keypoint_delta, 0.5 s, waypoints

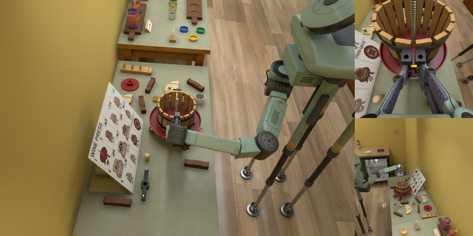R 59 1028 840, 2 74 67, 100 -1 -3, 24. Base. Camera 1180, 5 74 67, 100 -6 0

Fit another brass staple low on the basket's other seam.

R501493493495500501504500500 B500500500
